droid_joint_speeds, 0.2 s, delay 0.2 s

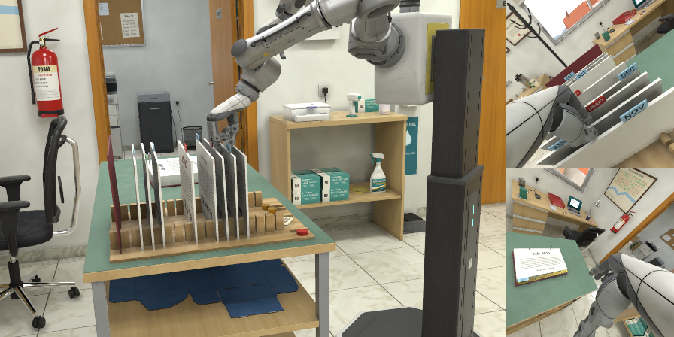R joints 101 32 -61 96 -111 99 -99, 556 76 1284, 0 0 -100, 100 0 0, 104, tips 9 -10 133, 25 112 135, 7 113 135, -11 113 131. L joints 86 136 -115 115 -117 41 -119, 303 670 1065, 0 0 -100, -65 -76 0, 0, tips 17 -41 135, 17 -61 136, 7 -47 80, -11 -43 72. Torso joints 829. Base. Camera -583 1764 1333, 57 -79 -23, -81 -58 -3

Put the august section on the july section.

[0.00, 0.00, 0.00, 0.01, 0.00, 0.00, 0.00, 0.00, 0.000, 0.000, 0.000, 0.000, 0.000, 0.000, 0.000, 0.000, 0.000, 0.000, 0.000, 0.000, 0.00, 0.01, 0.00, 0.00, 0.00, 0.00, 0.00, 1.00, 0.012, -0.120, -0.057, 0.022, 0.116, -0.061, 0.001, -0.001, -0.022, 0.003, 0.001, -0.015, 0.000, 0.000, 0.000, 0.00]
